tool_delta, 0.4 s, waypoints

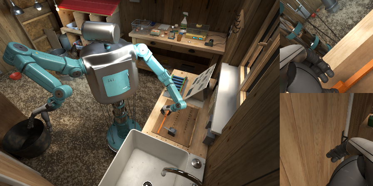R -515 632 374, -13 76 -63, -98 0 21, 96, tips 15 -12 123, 21 106 124, 4 106 125. L 211 1083 774, 0 100 0, 89 0 -46, 22, tips 15 -28 124, 24 -65 125, 6 -65 126. Base. Camera 1139, -2 72 69, 100 2 0

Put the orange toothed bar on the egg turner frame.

R500500500 L500500523500500500499t500500501i500501500m500500500
